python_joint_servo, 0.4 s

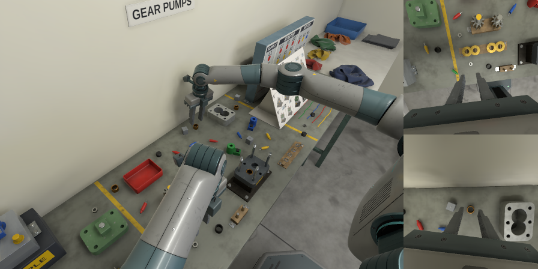R joints 87 9 -98 41 -91 77 -137, 832 -125 55, 12 -2 -99, -17 -98 0, 44. L joints 100 63 -92 133 97 -92 71, 440 300 172, 0 0 -100, 0 -100 0, 34. Torso joints 718. Base. Camera 271 525 777, 45 -57 -69, -76 -65 4
right.servo_j([1.520, 0.151, -1.708, 0.717, -1.581, 1.349, -2.388])
right.gripper.move(0.044)
left.servo_j([1.739, 1.093, -1.612, 2.328, 1.695, -1.599, 1.233])
left.gripper.move(0.034)
torso.move(0.718)
base.move(0.000, 0.000, 0.000)

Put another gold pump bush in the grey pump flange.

right.servo_j([1.521, 0.161, -1.709, 0.735, -1.582, 1.348, -2.380])
left.servo_j([1.739, 1.087, -1.611, 2.329, 1.695, -1.598, 1.240])
